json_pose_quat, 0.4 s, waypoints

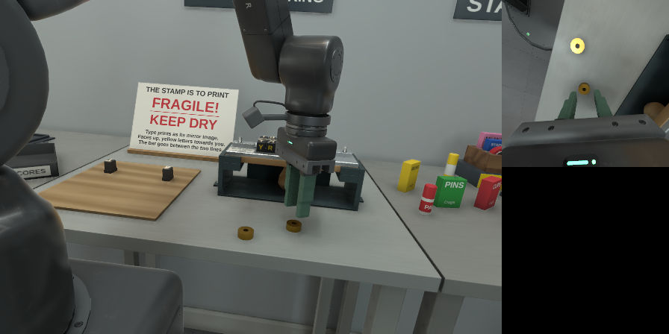R 395 -249 39, 0 0 -100, 90 43 0, 32. Base. Camera -85 -207 251, 95 8 -31, 10 -99 6
{"arm": {"position": [0.395, -0.249, 0.039], "rotation": [0.000, 0.535, 0.845, 0.002], "gripper": 0.032}, "base": [0.000, 0.000, 0.000]}

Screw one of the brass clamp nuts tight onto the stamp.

{"arm": {"position": [0.392, -0.248, 0.023], "rotation": [0.000, 0.533, 0.846, 0.001]}}
